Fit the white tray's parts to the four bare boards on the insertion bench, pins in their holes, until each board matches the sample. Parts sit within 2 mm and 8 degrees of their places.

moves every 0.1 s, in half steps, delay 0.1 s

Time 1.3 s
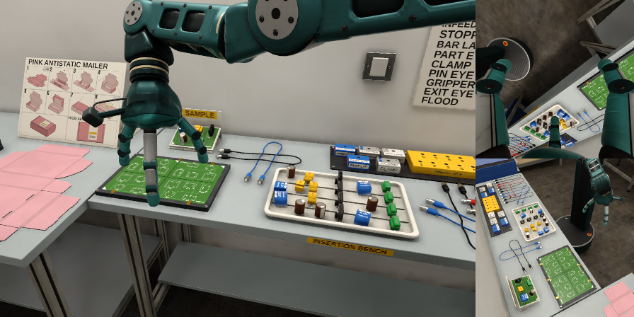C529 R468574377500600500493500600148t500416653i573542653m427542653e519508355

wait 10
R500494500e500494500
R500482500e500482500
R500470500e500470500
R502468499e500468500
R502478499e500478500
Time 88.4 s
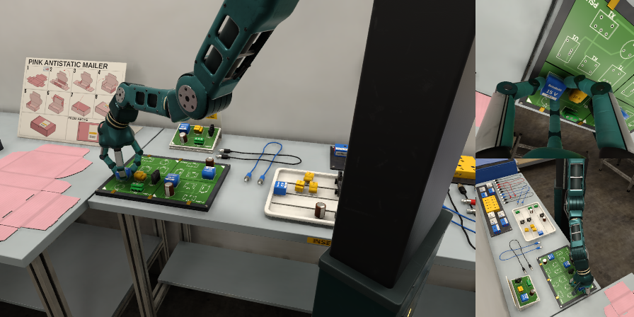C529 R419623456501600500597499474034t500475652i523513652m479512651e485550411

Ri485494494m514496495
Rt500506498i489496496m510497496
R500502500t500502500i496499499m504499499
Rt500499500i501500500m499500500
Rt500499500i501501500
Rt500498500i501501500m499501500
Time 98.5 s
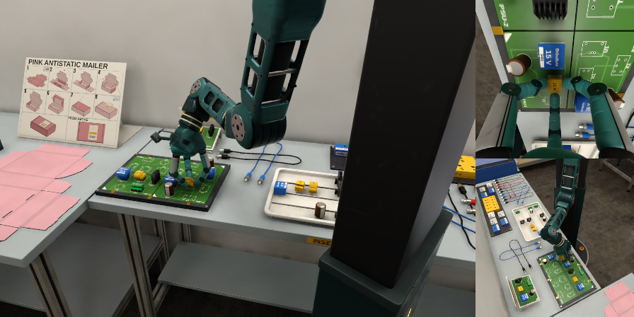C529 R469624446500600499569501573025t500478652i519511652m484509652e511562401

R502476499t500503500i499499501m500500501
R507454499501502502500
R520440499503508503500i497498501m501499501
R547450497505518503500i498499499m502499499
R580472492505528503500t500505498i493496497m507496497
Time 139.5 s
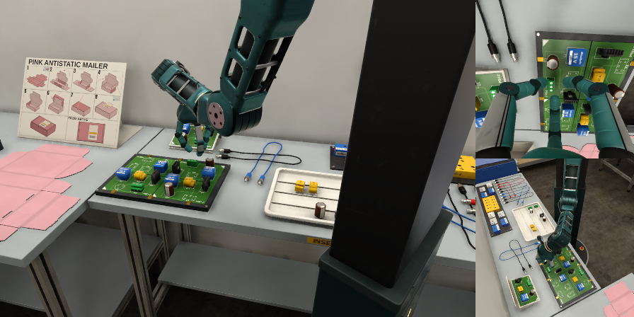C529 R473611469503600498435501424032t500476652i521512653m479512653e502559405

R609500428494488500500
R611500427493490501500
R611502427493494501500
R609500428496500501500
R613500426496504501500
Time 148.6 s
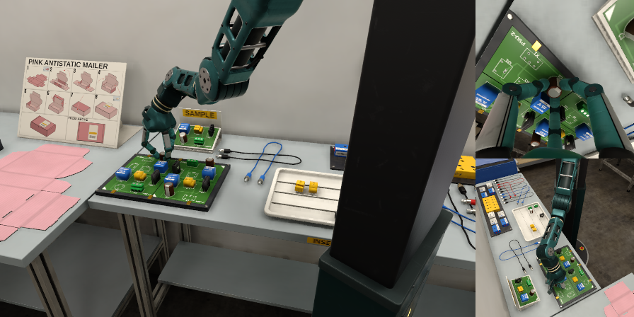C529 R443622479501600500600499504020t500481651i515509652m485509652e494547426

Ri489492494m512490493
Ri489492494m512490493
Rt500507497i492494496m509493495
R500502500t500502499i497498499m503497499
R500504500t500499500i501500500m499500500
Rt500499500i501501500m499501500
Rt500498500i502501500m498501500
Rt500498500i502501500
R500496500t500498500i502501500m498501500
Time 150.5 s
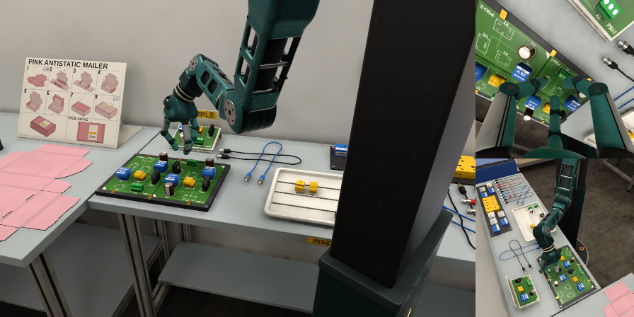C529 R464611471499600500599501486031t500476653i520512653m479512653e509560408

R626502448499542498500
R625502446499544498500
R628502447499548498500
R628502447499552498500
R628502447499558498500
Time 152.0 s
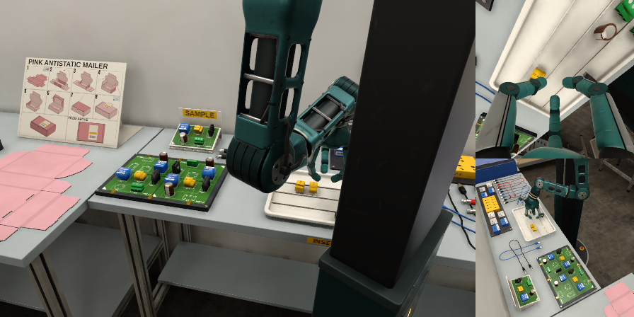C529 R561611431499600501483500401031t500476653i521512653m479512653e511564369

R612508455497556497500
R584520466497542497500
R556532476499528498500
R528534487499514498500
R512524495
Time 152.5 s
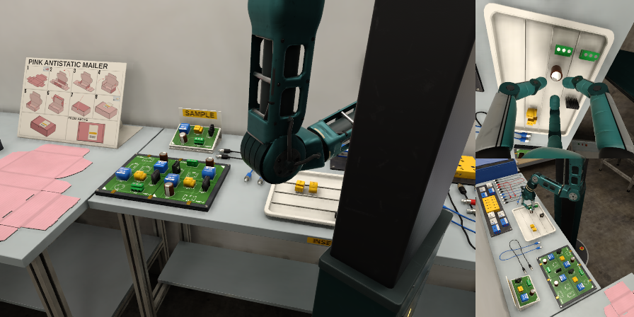C529 R585615421499600500443500418031t500476653i521512653m479512653e517565377

R503512500
hold
hold
hold
hold
R500512500500502500500
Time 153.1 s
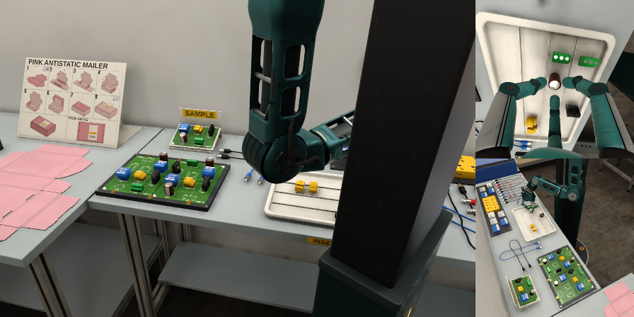C529 R586618420500600500441500419031t500476653i521512653m479512653e517565377

R500522500t500504500i497499500m503498500
R500528500500502500500t500506500i496497500m505497500
R501526502t500506500
R500516500t500502500m502499500
R500506500t500504498i495497497m505497497
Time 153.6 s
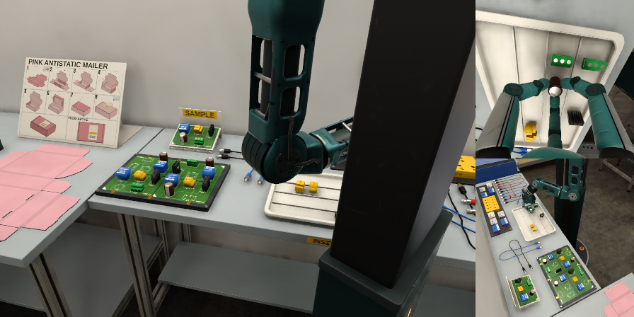C529 R586623421500600500440500420023t500481653i518510653m483510653e517565377

Rt500508496i490494494m510494494
Rt500511494i486492492m514492492
Rt500510495i487493493
hold
Ri488493494
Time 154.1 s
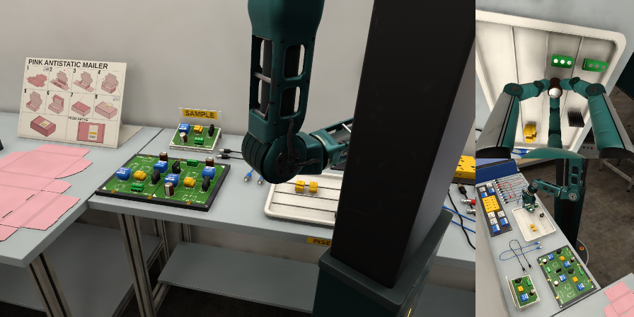C529 R586624421500600500440500420020t500482652i516509651m484509652e517565377

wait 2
R500488500
R498472501
R491446502500498500500
R478428505498494501500
R448432510498484504500
R416450516497476505500
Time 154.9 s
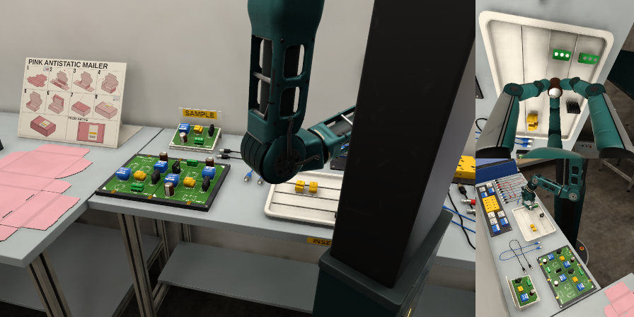C529 R585614421500600500442500419020t500482652i516509651m484509652e516565376

R386474520495464507500
R369492525495452507500
R360500527494442505500
R357500527494434505500
R355500526494428505500
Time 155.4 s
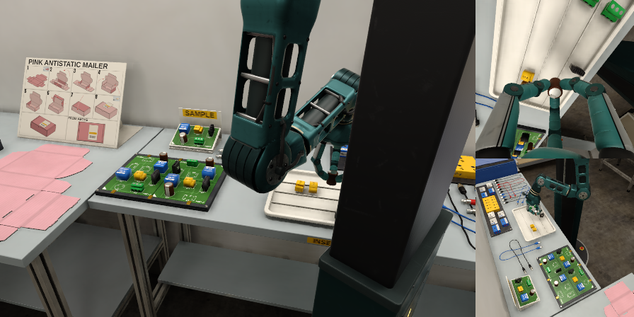C529 R556607426498600495473494404020t500482652i516509651m484509652e509563365

R353502528495424507500
R350502527497420505500
R349500526497420503500
R349500523498424501500
R351500522500430503500
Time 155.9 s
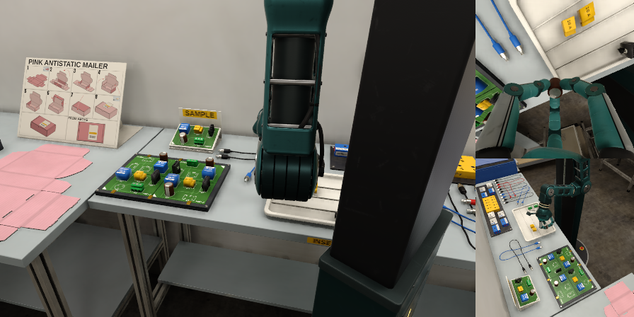C529 R519607432502599489538489408020t500482652i516509651m484509652e521563358

R349502520501436504500
R351502519502444506500
R352502518502452506500
R354500516502458506500
R355500518504464507500
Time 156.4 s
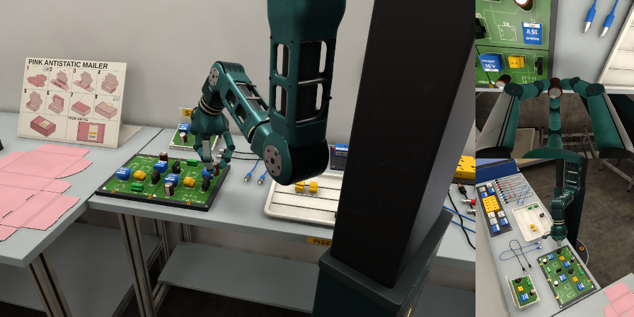C529 R482607437507599492580490441020t500482652i516509651m484509652e525565376

R355500518504470507500
R358500518504474507500
R358500518504476507500
R359502520504480507500
R364504519502484506500
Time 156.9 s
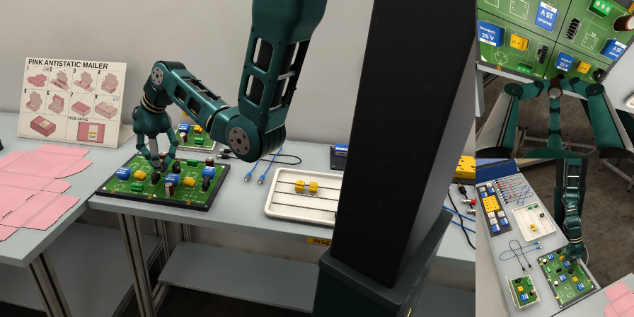C529 R446607441504600497593495464020t500482652i516509651m484509652e508563393

R382516516502488506500
R407530514502490506500
R442548509502494506500
R470556505
R491550502503500503500
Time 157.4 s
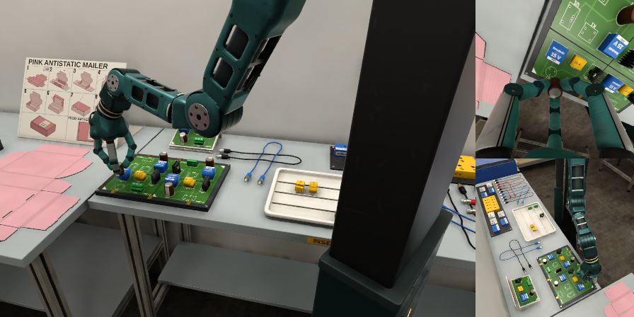C529 R419615444501600499597498475020t500482652i516509651m484509652e489555403

R497530503
hold
R500504500
hold
hold
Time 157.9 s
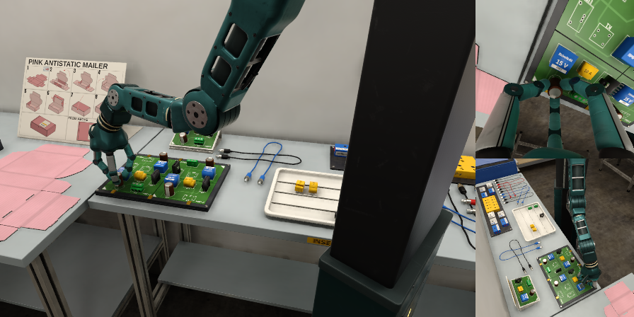C529 R418620445500600500597499475020t500482652i516509651m484509652e489555403

R500502500
R500504500500498500500
R500508500
R500508500
R500506500
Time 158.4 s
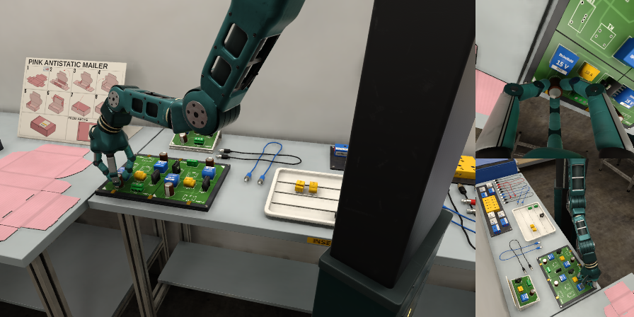C529 R418621445500600500597500476020t500482652i516509651m484509652e489555403

hold
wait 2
R500502500t500505498i494496497m506496497
Rt500499500i499500500m501500500
R500502500i501500500m499500500
R500498500t500499500i501501500m499501500
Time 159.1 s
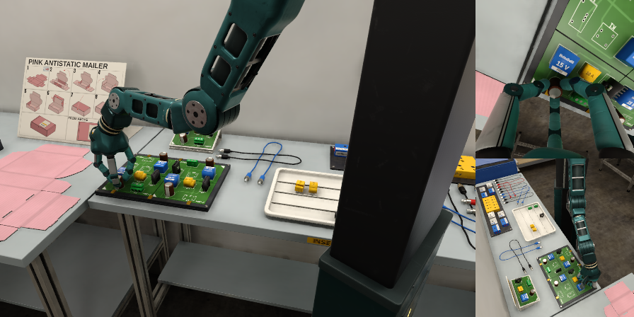C529 R418622445500600500597500475021t500482652i517510652m484509652e489555403

R502490499t500498500i502501500m498501500
R503478500t500501500i499500500m501500500
R510458499500498500500t500495500i504502500m496502500
R524444501500496500500t500495500m496503500
R554456499500492500500t500494500i504502500m495503500
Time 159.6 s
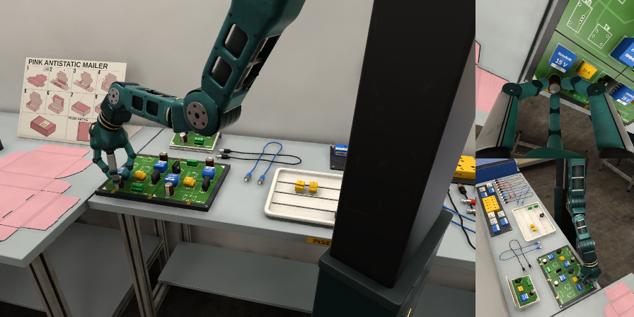C529 R419618445500600500597500476025t500480652i518511652m482510652e490556403

R585478498500488500500i503502500
R612494496500486500500
R629498498499484498500
R636502497499486498500
R636502497499488498500
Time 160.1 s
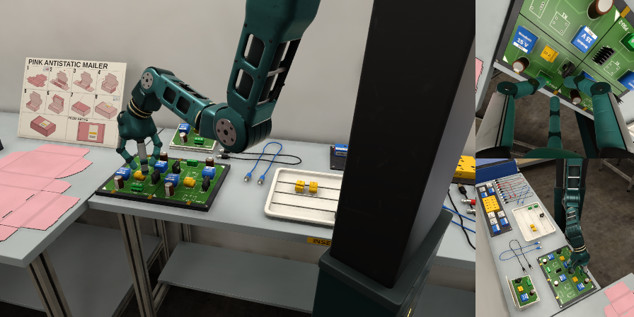C529 R445611444499600500599501487036t500474652i523513652m477513652e510563394

R636502497499492498500
R638502499499494498500
R636502497500498497500
R636502497500502497500
R636502497500508497500
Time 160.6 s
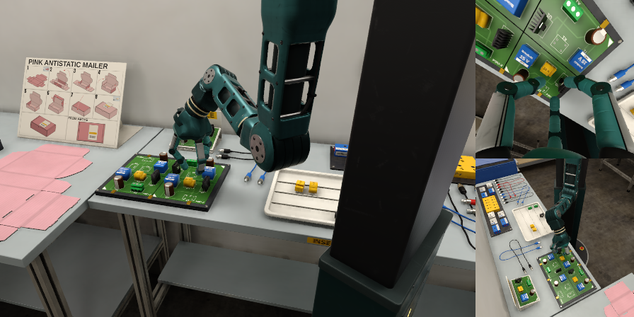C529 R480611444499600500600501493036t500474652i523513652m477513652e522566381

R638502499499512498500
R638502499499516498500
R638502499500518497500
R638502499499520496500
R638504499499522496500
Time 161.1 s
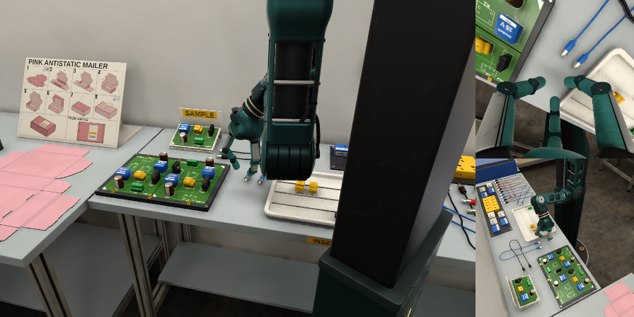C529 R511611443498600501598502482036t500474652i523513652m477513652e522565375

R632504498497522497500
R619506498497520497500
R591518499499516498500
R561530501500510497500
R531532500
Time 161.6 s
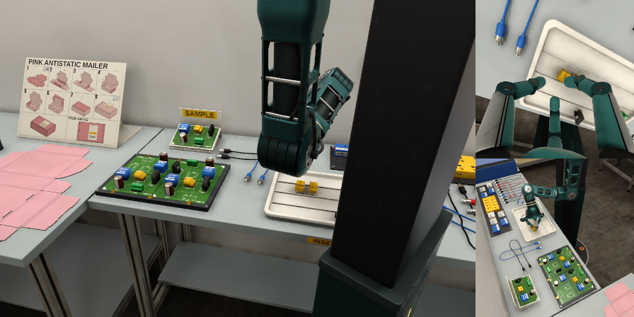C529 R541613443498600500594502466036t500474652i523513652m477513652e524566381

R513524500
R502514499
hold
hold
hold
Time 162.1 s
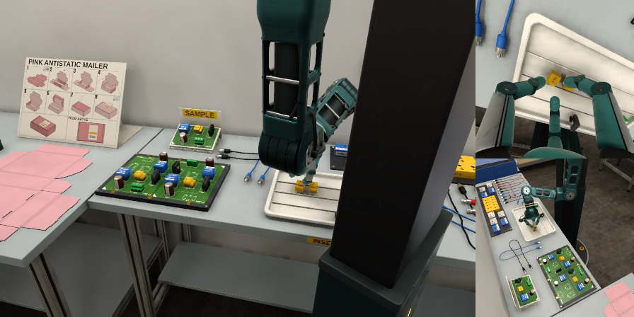C529 R545618443500600500593500464036t500474652i523513652m477513652e524566382

hold
R500506500
R500514500
R500528500
R500538500t500502500i499499500m502499500
R500534500t500504500i497498500m504498500
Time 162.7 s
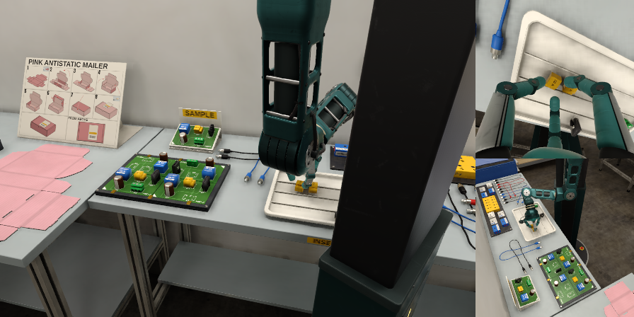C529 R545622443500600500593500464036t500474652i523513652m477513652e524566382

R500522500t500504500
R500510500t500504500i497498500m504498500
R500504500t500504500i497498500m504498500
Rt500499500i497498500m499500500
Rt500502499i497498499m504498498
Rt500507497i492495496m509495495
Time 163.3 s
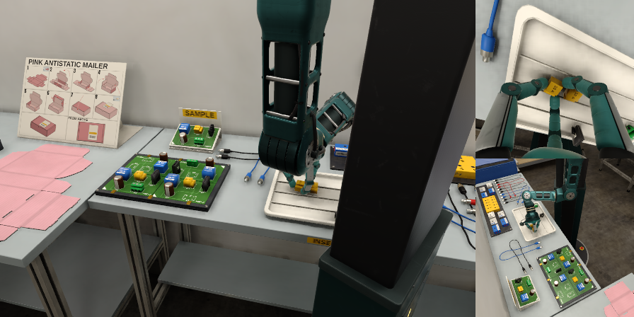C529 R545626443500600500593500464029t500477652i520511652m480511652e524566382

Rt500508497i492495496m510494496
hold
hold
R500490500
R500476500
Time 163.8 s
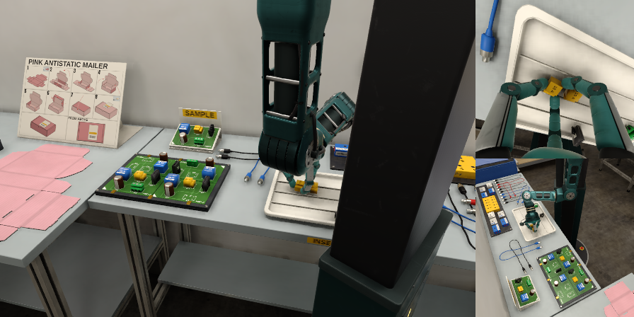C529 R545626443500600500593500464026t500479652i519511652m482510652e524566382

R498450501500496500500
R494430502502490499500
R485428504515476493500
R474442506529460488500t500509497i490494496m510493495
R463466505540440482500t500510496i489493495m512493494
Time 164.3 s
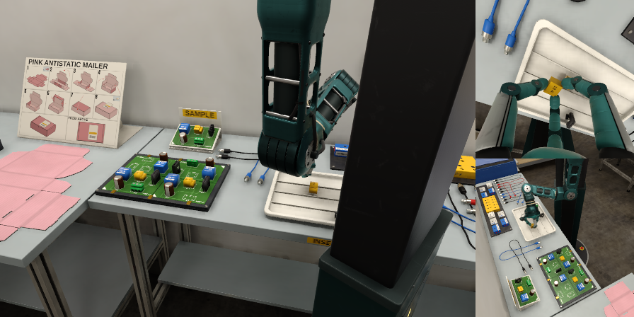C529 R543611444504599511598499479026t500479652i519511652m482510652e522566379

R457484508543428477500i488493494m512492493
R452494509539420472500i489493494
R452496512532418470500i489493494m512492494
R452498512527418467500t500510495m512492494
R454498510523418465500
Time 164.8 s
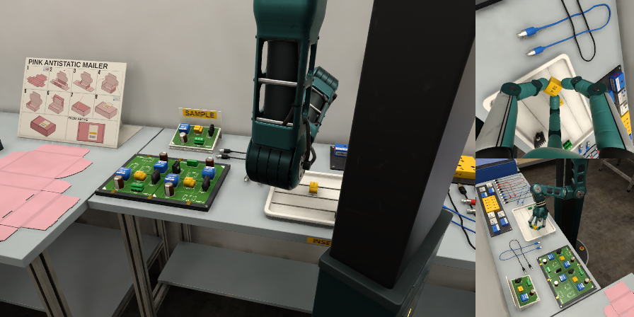C529 R532608447506590544590476537025t500479652i518511651m482510652e518565370

R454498510517418465500
R452500509513418463500
R451502510512420461500m511492495
R452502509510422460500i490493495m511492494
R454502510508422459500i490493495m511492494
